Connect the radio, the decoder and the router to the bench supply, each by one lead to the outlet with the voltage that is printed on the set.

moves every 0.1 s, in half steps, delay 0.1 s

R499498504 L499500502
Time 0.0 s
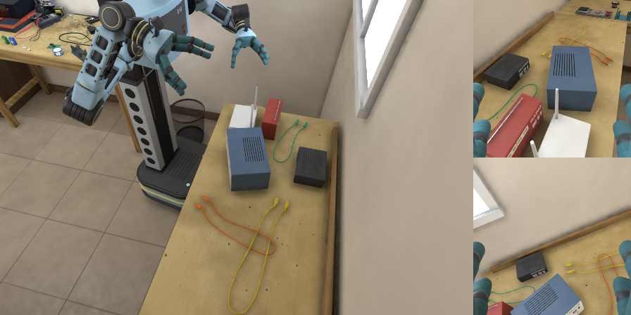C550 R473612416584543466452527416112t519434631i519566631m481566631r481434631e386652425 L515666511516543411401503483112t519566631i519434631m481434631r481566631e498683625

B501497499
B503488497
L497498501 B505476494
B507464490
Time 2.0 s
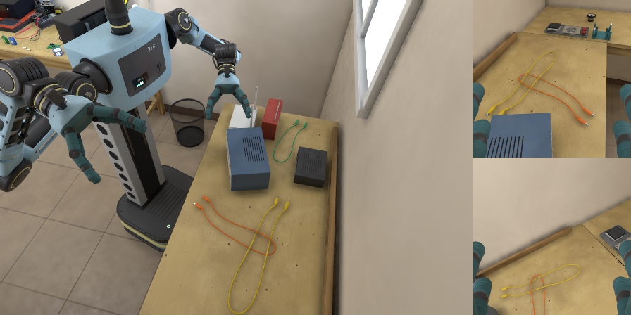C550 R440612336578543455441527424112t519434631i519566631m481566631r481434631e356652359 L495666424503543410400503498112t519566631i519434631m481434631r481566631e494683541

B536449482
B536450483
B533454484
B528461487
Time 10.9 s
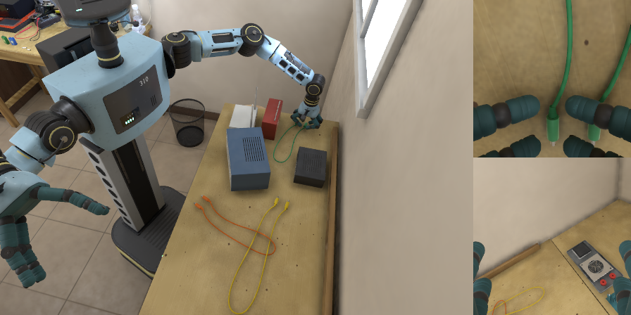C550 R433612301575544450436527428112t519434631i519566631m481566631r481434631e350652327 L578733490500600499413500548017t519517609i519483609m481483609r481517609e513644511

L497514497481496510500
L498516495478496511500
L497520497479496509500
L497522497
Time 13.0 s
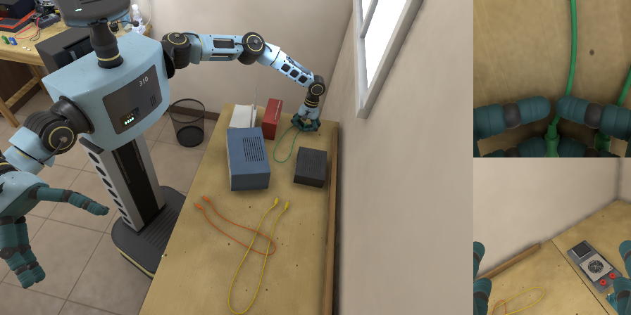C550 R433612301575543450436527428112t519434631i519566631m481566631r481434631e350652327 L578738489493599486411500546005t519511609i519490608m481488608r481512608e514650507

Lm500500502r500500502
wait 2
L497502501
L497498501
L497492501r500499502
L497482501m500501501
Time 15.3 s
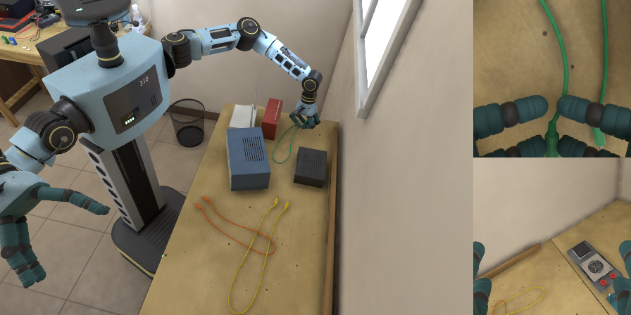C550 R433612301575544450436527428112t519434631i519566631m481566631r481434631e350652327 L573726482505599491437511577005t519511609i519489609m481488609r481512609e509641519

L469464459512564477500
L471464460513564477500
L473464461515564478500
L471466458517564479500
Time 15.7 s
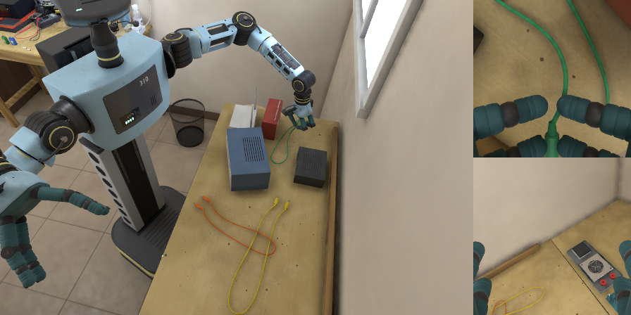C550 R433612301575544450436527428112t519434631i519566631m481566631r481434631e350652327 L569721476514599494465511593005t519511609i519489609m481488609r481512609e505639524

L470468451516564481500r500497498
L467470442517566485500
L464474429516566491500
L459478419514568497500
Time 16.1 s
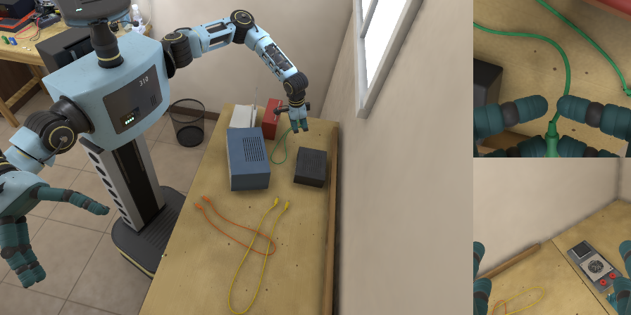C550 R433612301575544450436527428112t519434631i519566631m481566631r481434631e350652327 L564716466522597497507502600005t519511609i519489609m481488609r481511609e505639524

L457482407513568501500m500503499e529484455
L455484402512570503500r500498499e534484447
L455484398511570504500e535478441
L453486397511568504500
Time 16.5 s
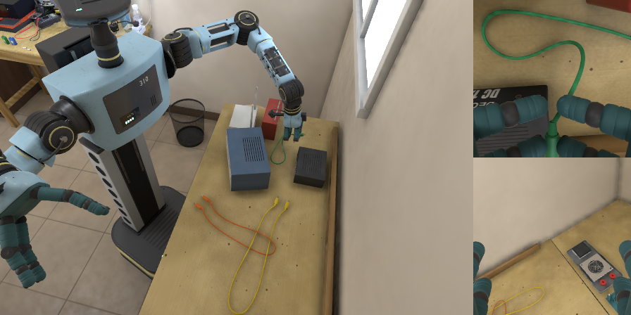C550 R433612301575544450436527428112t519434631i519566631m481566631r481434631e350652327 L558714452520598496540495592005t519511609i519489609m481489609r481511609e510636517

L456486396509568504500
L456486396509568504500m500499501r500500501
L458486395507570505500m500498501r500501501
L458484395507570505500
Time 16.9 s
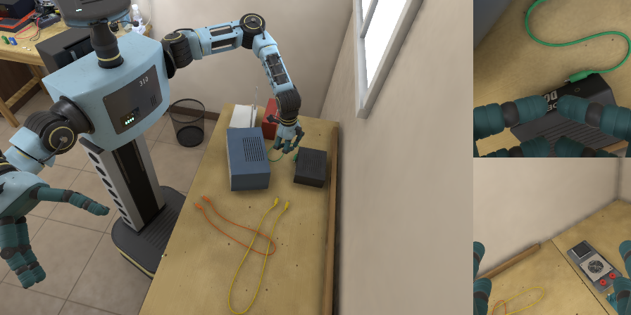C550 R433612301575544450436527428112t519434631i519566631m481566631r481434631e350652327 L551711435516599495571492570005t519511609i519489609m481490609r481510609e515634505

L459486393507570505500
L459484393506570502500e518492412
L460486391504570501500e514490406
L460490391504570501500r500501500
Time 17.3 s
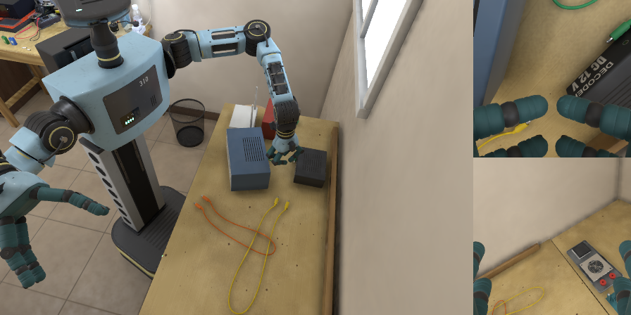C550 R433612300575544450436527428112t519434631i519566631m481566631r481434631e350652327 L544709417512599494593491536005t519511609i519489609m481489609r481511609e518633491

L458496390504570501500
L454514393505568504500
L449534396507568505500
L444560404510564506500
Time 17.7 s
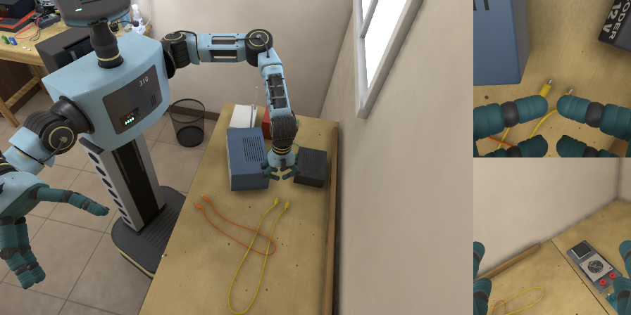C550 R433612300575544450436527428112t519434631i519566631m481566631r481434631e350652327 L537711399507600494600493498005t519511609i519489609m481489609r481511609e519635475

L436576412510562506500e476546389
L427584423510556508500e469548395
L417580434508550507500
L411566449505540504500
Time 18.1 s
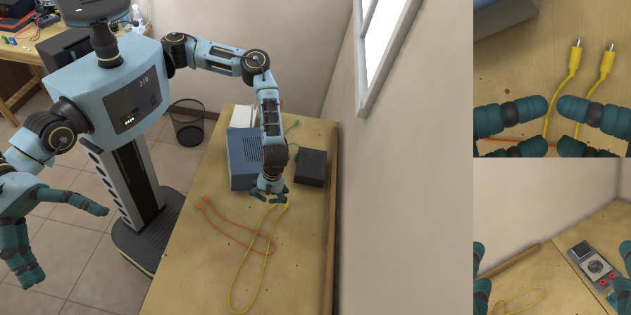C550 R433612300575544450436527428112t519434631i519566631m481566631r481434631e350652327 L525725384501600500593499462005t519511609i519489609m481489609r481511609e514642457

L405552462501532503500
L403538474499524502500
L402530482499520502500
L402526487500516500500
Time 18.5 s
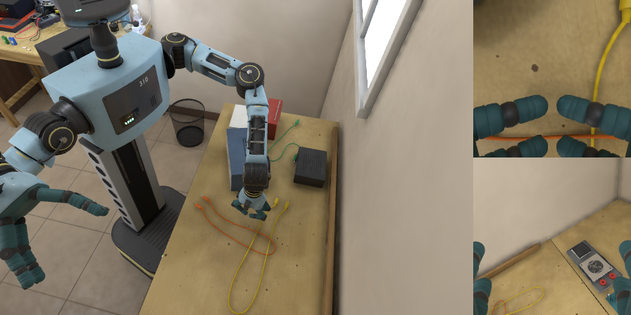C550 R433612300575544450436527428112t519434631i519566631m481566631r481434631e350652327 L509731379500600501586500449005t519511609i519489609m481489609r481511609e511646450

L408524489500514500500
L430528491500510500500e483510474
L457528495
L478522500
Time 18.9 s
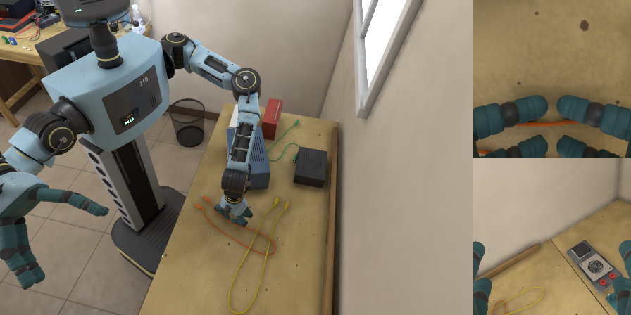C550 R433612300575544450436527428112t519434631i519566631m481566631r481434631e350652327 L499735377500600501583500445005t519511609i519489609m481489609r481511609e508648446

hold
hold
hold
hold
L499474502500502500500t500506500i500494500m500494500r500506500
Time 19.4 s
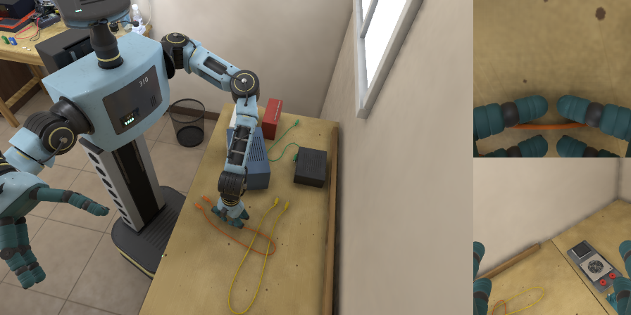C550 R433612300575544450436527428112t519434631i519566631m481566631r481434631e350652327 L498737378500600501583500445005t519511609i519489609m481489609r481511609e508649446

L499446502
L501406503
L503378508498498499500r500502500e520432521
L511358522497486497500
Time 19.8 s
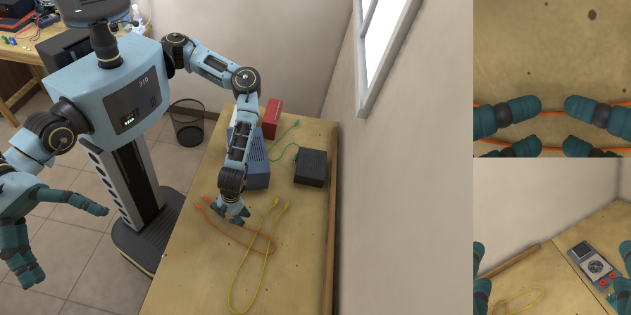C550 R433612300575544450436527428112t519434631i519566631m481566631r481434631e350652327 L498728377500600500583500444016t519517609i519484609m481484609r481517609e510643448

L519356544496470494500
L535386574493448491500
L547424598490432487500e533442606
R500498504 L555460615486420486500e529454621
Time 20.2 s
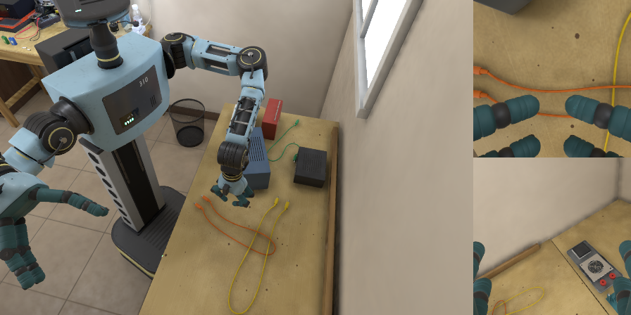C550 R433612300575543450436527428112t519434631i519566631m481566631r481434631e350652327 L501707384505600497591494460017t519517609i519483609m481483609r481517609e515630461

L557480620483414484500
L557490620480412485500
L558494618477412487500
L559496616476414490500
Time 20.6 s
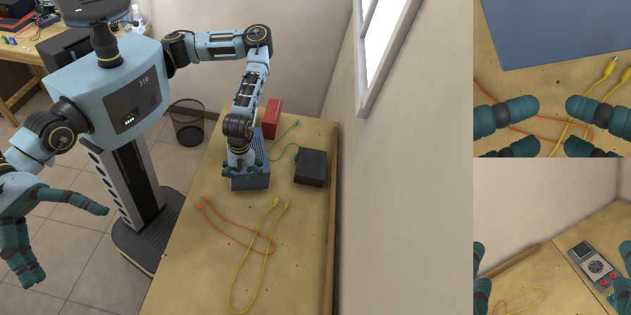C550 R433612300575543450436527428112t519434631i519566631m481566631r481434631e350652327 L512703405517598490598484513017t519517609i519483609m481483609r481517609e518626482

L560498614473414493500
L562498615472414495500
L562498615472414500500
L562498613473414502500
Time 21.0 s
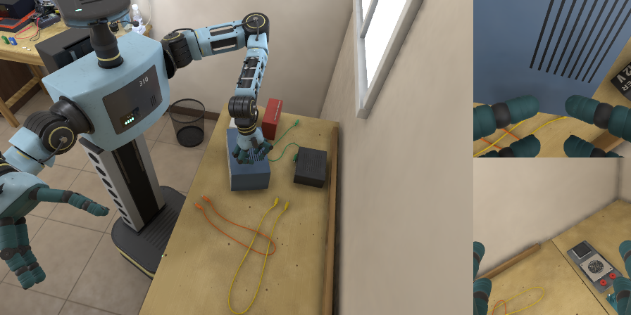C550 R433612300575543450436527428112t519434631i519566631m481566631r481434631e350652327 L521703421525596485584486553017t519517609i519483609m481483609r481517609e515630505

L563500611474414507500
L566500610474414511500
L566500610475414514500
L566500610478414517500
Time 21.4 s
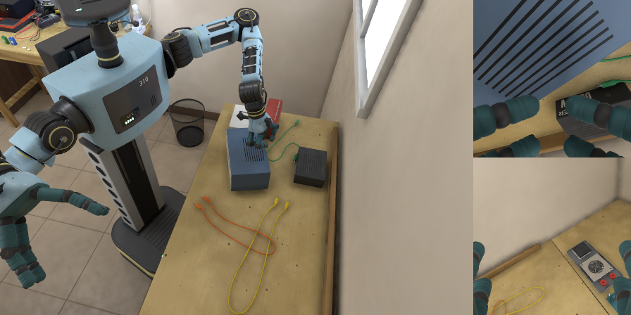C550 R433612300575543450436527428112t519434631i519566631m481566631r481434631e350652327 L531702438529594483550501587017t519517609i519483609m481483609r481517609e505636524

L566502609481414520500
L569502607486414524500
L570502606487414527500
L570502606491414527500
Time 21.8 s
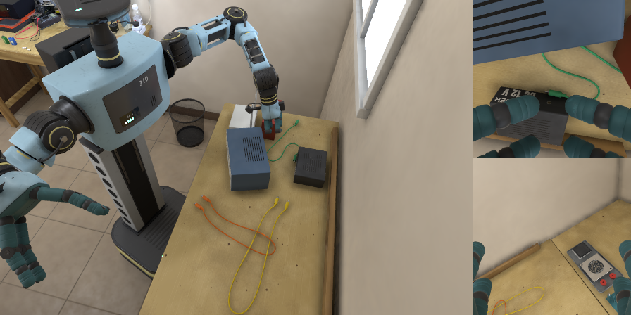C550 R433612301575544450436527428112t519434631i519566631m481566631r481434631e350652327 L544703458523596486496515599017t519517609i519483609m481483609r481517609e497639533

L570502604493416527500
L572504606498416527500
L572504604500414528500
L574508605503414525500
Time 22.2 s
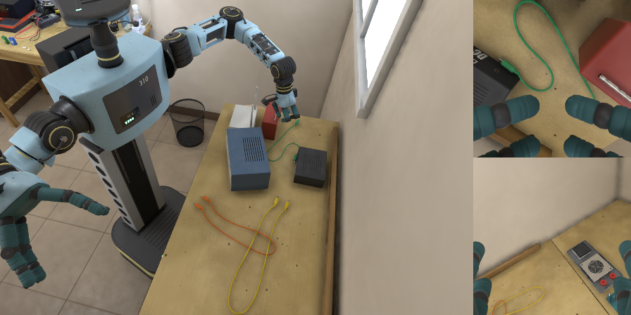C550 R433612301575544450436527428112t519434631i519566631m481566631r481434631e350652327 L554704473514599491455515588017t519517609i519483609m481483609r481517609e496639534

L575516603506416524500
Re498500499 L569550592507424520500e538488464
L559588580507436516500
L540618555507456509500
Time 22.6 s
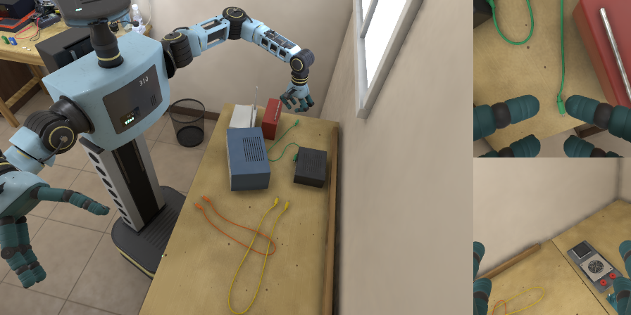C550 R433612301575543450436527428112t519434631i519566631m481566631r481434631e350652327 L565708489502600497419504559017t519517609i519483609m481483609r481517609e501638529

L523630533
L507616514504490500500
L500590504
L497556501
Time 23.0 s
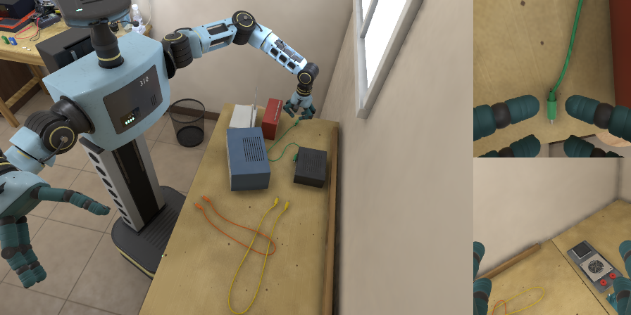C550 R433612301575544450436527428112t519434631i519566631m481566631r481434631e350652327 L569729495499600500411499545017t519517609i519483609m481483609r481517609e507641522

hold
hold
hold
hold
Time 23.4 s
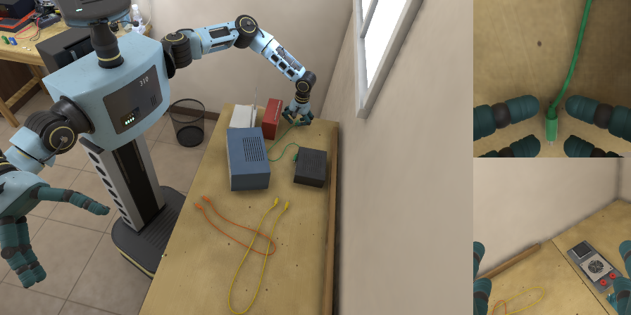C550 R433612301575544450436527428112t519434631i519566631m481566631r481434631e350652327 L569733495500600500411500545017t519517609i519483609m481483609r481517609e507642521

hold
L498498499
L499498497
hold
L499498497
hold
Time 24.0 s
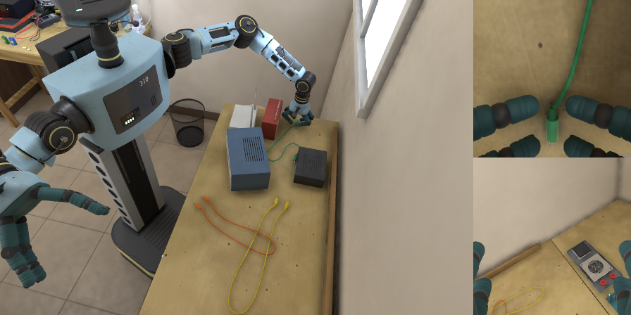C550 R433612301575544450436527428112t519434631i519566631m481566631r481434631e350652327 L569733494500600500411500546017t519517609i519483609m481483609r481517609e508641521

hold
L498504499492500503500
L496510499484500507500
L496516499477500510500
L496518499476500512500
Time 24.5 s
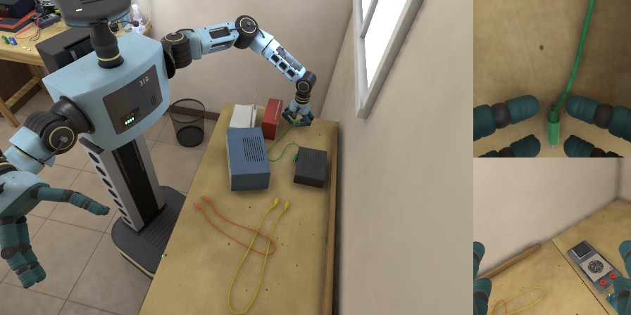C550 R433612301575544450436527428112t519434631i519566631m481566631r481434631e350652327 L569734494497600495411500546017t519517609i519483609m481483609r481517609e508643520

L499520497482500508500
L498522499490500504500
L498516499
hold
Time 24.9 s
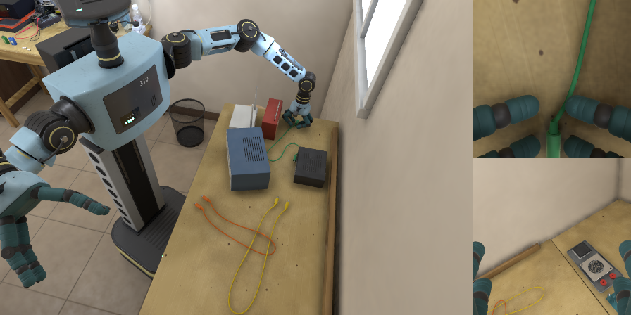C550 R433612301575544450436527428112t519434631i519566631m481566631r481434631e350652327 L569738493493599486411500546017t519517609i519483609m481483609r481517609e509645518

hold
L497502501
hold
Lr500500501
Lt500495500i500505501m500504501r500496501
hold
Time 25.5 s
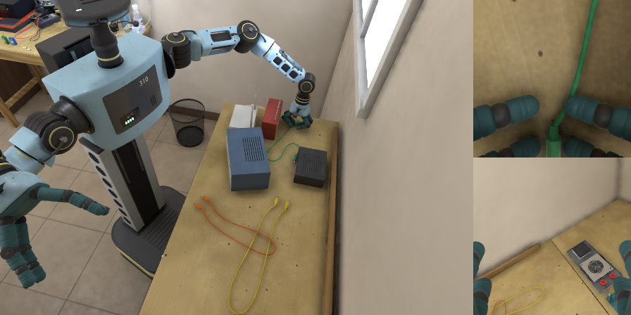C550 R433612301575544450436527428112t519434631i519566631m481566631r481434631e350652327 L569738493493599486411500546017t519517609i519483609m481483609r481517608e509645518

Li500505500m500504501r500496501
Lt500498499i500502498m500502499r500498499
Lt500496497i500505496m500505497r500495497
Lt500499500i500501500m500502500r500498500
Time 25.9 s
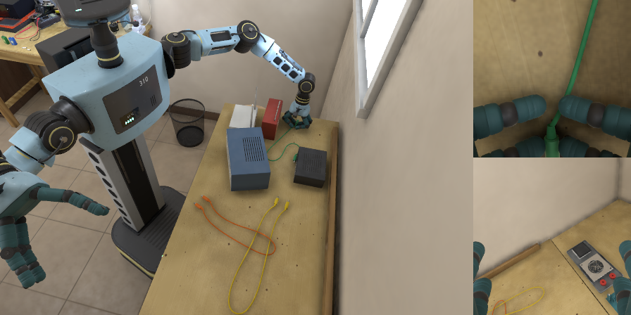C550 R433612301575544450436527428112t519434631i519566631m481566631r481434631e350652327 L569738493493599486411500546005t519511608i519489608m481488608r481512608e509645518

Lm500501501r500499501
Li500498502m500501502r500499502
Li500499501
hold
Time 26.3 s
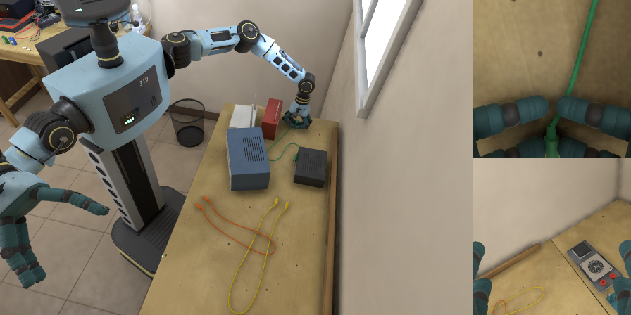C550 R433612301575544450436527428112t519434631i519566631m481566631r481434631e350652327 L569738493493599486411500546005t519511609i519489609m481488609r481512609e509645518

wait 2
L498498499
L498492499r500498500
L498486499497502501500
L498482499499512497500
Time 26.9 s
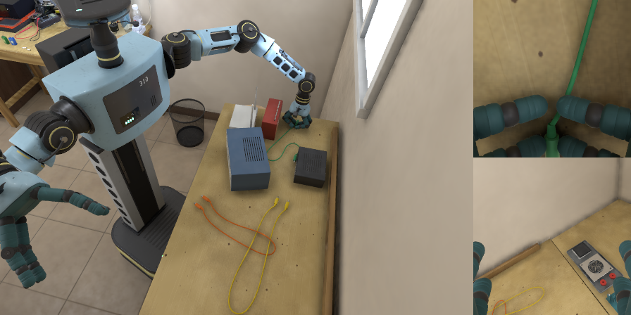C550 R433612301575544450436527428112t519434631i519566631m481566631r481434631e350652327 L569737493493599486411500546005t519511609i519489609m481488610r481512610e509645519

L500480496500526496500m500502499
L499480491501546492500
L499480487503564488500m500503498
L500480485503576486500
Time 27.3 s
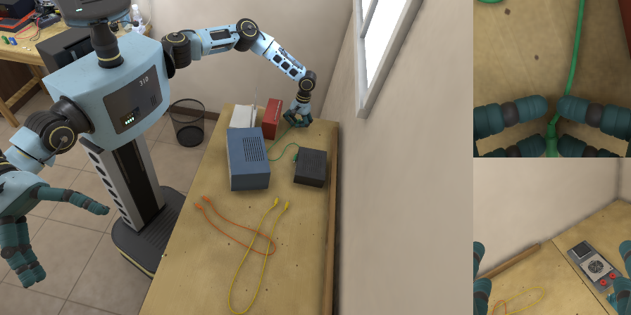C550 R433612301575544450436527428112t519434631i519566631m481566631r481434631e350652327 L569734492494599487423503563005t519511609i519489609m481488610r481512610e508644520

L500480485505582487500r500498498
L501480487504584489500m500503498
L503482486504584489500
L505482487506584490500m500503498
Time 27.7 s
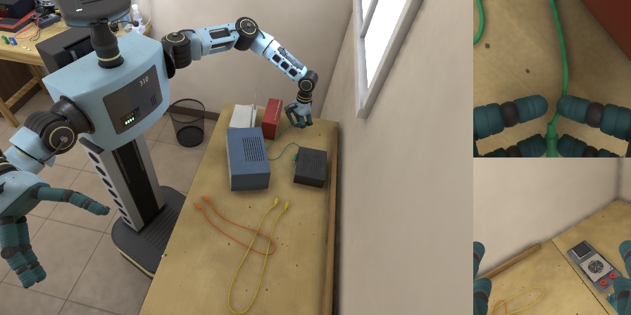C550 R433612301575544450436527428112t519434631i519566631m481566631r481434631e350652327 L570731490496600493465505594005t519511609i519489609m481488610r481512610e508643520

L507482488506584490500r500497498
L509480488507586492500m500503497e506492490
L509482488507586494500e507492488
L503488486506586496500e507494488
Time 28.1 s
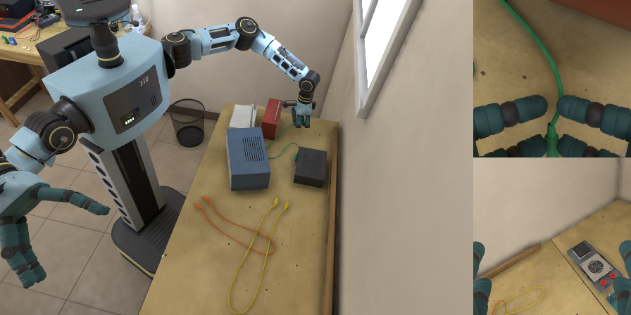C550 R433612301575544450436527428112t519434631i519566631m481566631r481434631e350652327 L571728488499600498513502599005t519511609i519489609m481489609r481512610e509642519

L500494485504586495500r500497497e506494491
L495500481501586496500
L491504479501586498500
L489508478500586500500
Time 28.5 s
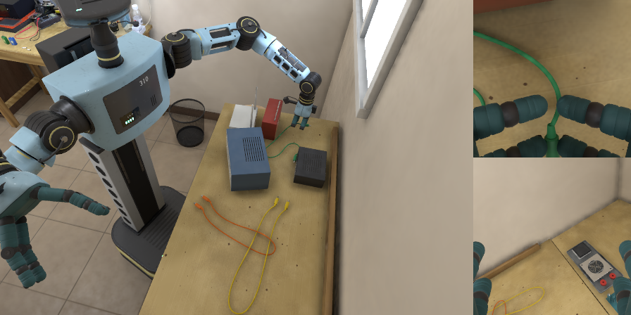C550 R433612301575544450436527428112t519434631i519566631m481566631r481434631e350652327 L571728485500600500553500585005t519511609i519489609m481489609r481512609e510642518

L490510477500586500500
L493510475500586500500
L493508474498586499500
L493510474498586499500m500502499
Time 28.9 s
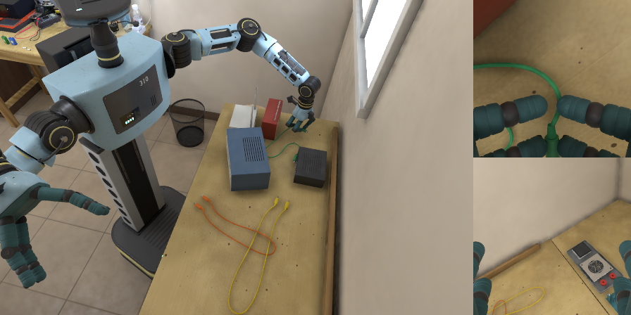C550 R433612301575544450436527428112t519434631i519566631m481566631r481434631e350652327 L570730481499600501586500551005t519511609i519489609m481489609r481512609e510643516

L492510471498584499500e509498484
L489510468500580500500r500496498
L484510464500574500500
L479512461500566500500m500503499
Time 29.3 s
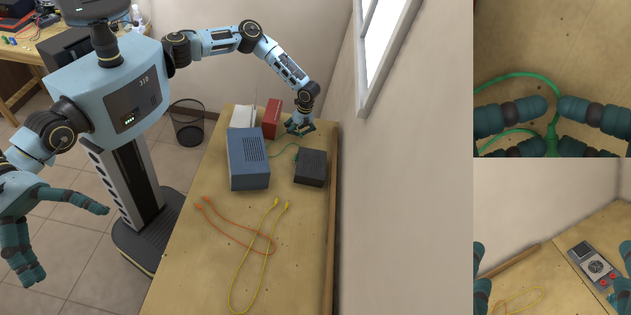C550 R433612301575544450436527428112t519434631i519566631m481566631r481434631e350652327 L568732475499600501600501502005t519511609i519489609m481488609r481511609e512643514

L473516461498558499500
L474522468498544499500
L481528477498528499500
L489522489500514500500
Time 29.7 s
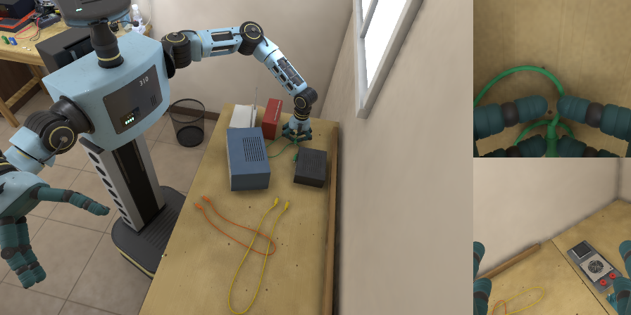C550 R433612301575544450436527428112t519434631i519566631m481566631r481434631e350652327 L565735470500600500598500480005t519511609i519489609m481488609r481511609e512644512

L495514496
hold
Lr500497499
hold
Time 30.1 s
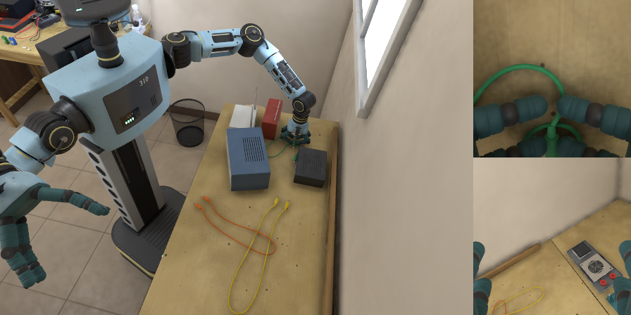C550 R433612301575544450436527428112t519434631i519566631m481566631r481434631e350652327 L565737470500600501597501477005t519511609i519489609m481488609r481511609e513645511

hold
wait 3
L499500504r500497498
Lm500504498
hold
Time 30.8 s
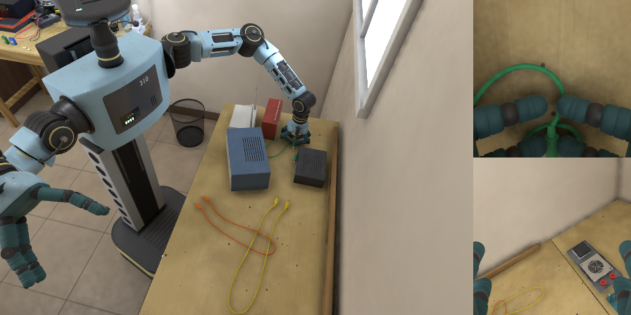C550 R433612301575544450436527428112t519434631i519566631m481566631r481434631e350652327 L565737470500600501597501477005t519511609i519489609m481488609r481511609e513645511

hold
hold
L499496504m500503497
L500496506r500497497
L500498506
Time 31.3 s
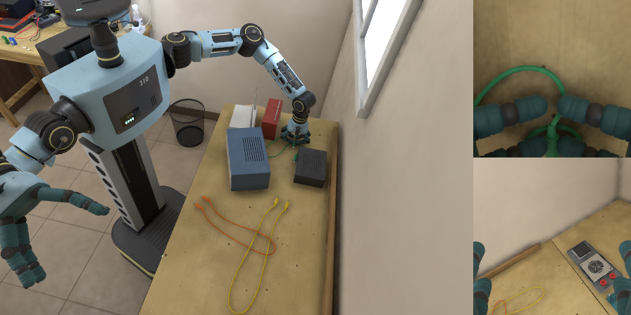C550 R433612301575544450436527428112t519434631i519566631m481566631r481434631e350652327 L565737470500600501597501477005t519511609i519489609m481489609r481511609e513645512

L500502506
L499504504
hold
hold
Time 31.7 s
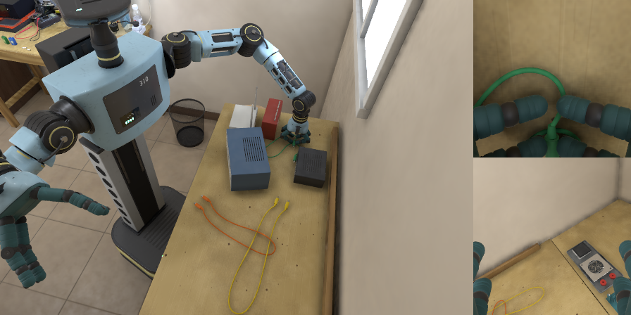C550 R433612301575544450436527428112t519434631i519566631m481566631r481434631e350652327 L565737471500600500597501477005t519511609i519489609m481489609r481511609e512645512

Lm500503498
hold
Lr500496498
Lt500506500i500494500m500497499r500503499
L499500502m500496499r500504499
L499502502t500505500m500495499r500505499
Lm500496500r500504500
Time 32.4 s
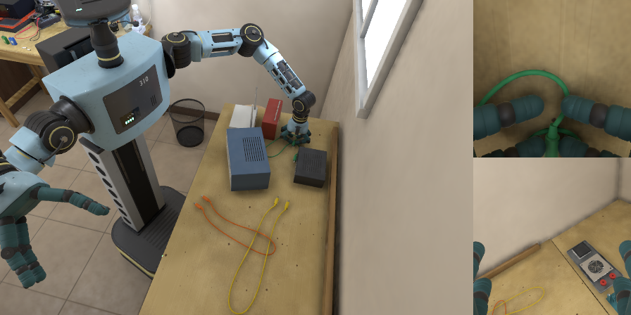C550 R433612301575544450436527428112t519434631i519566631m481566631r481434631e350652327 L565737471500600501597501477015t519516609i519484609m481486608r481514608e512645512

Lm500498501r500502501
hold
hold
L498498499
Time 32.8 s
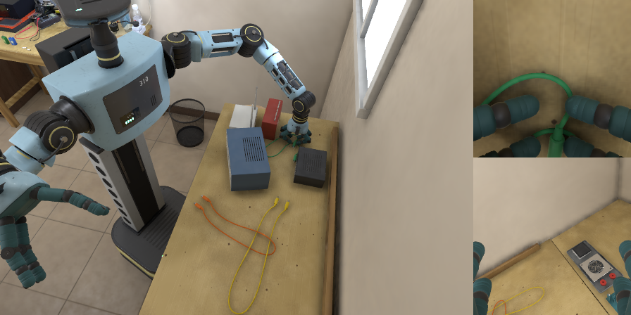C550 R433612301575544450436527428112t519434631i519566631m481566631r481434631e350652327 L565738471500600501597501477017t519517609i519483609m481483609r481517609e513645512

hold
hold
hold
hold
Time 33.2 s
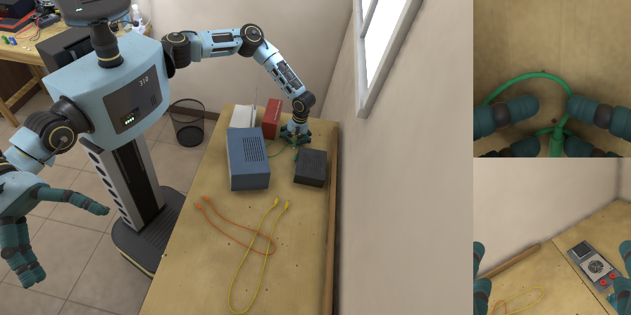C550 R433612301575544450436527428112t519434631i519566631m481566631r481434631e350652327 L565738471500600501597501477017t519517609i519483609m481483609r481517609e513645512

L501498498508504497500
L503498497517508494500
L505496493525512493500
L505496493526512493500
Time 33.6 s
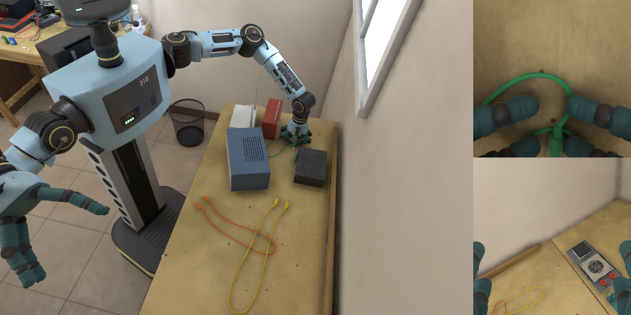C550 R433612301575544450436527428112t519434631i519566631m481566631r481434631e350652327 L565738471502600507597500474017t519517609i519483609m481483609r481517609e514645509

L504500495519508495500
L501506498
hold
hold
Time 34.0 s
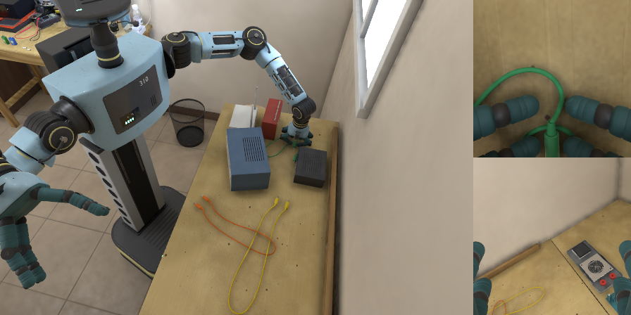C550 R433612300575544450436527428112t519434631i519566631m481566631r481434631e350652327 L566738470505599516596500471017t519517609i519483609m481483609r481516608e515645506

L497504501
hold
Lr500501502
Lm500499501
